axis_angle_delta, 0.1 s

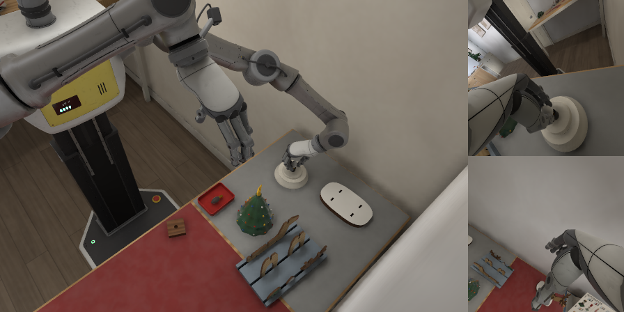R 611 105 650, 0 0 -100, 100 0 0, 104, tips 9 -10 133, 25 112 135, 7 113 135, -11 113 131. L 518 546 79, 1 -1 -100, 78 63 0, 12, tips 16 -36 133, 24 -66 135, 6 -64 136, -11 -61 132. Base. Camera 928 -169 1111, -45 43 -78, 67 74 2

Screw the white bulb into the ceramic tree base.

right position: 0.0 0.0 0.0
left position: 0.0 -0.2 -0.2; rotation: 0.03 0.02 -1.00 28.5; gripper: 0.0; thumb: 0.0 -2.3 -0.9; index: -0.2 1.4 -0.5; middle: 0.0 0.9 -0.4
base: 0.0 0.0 0.0
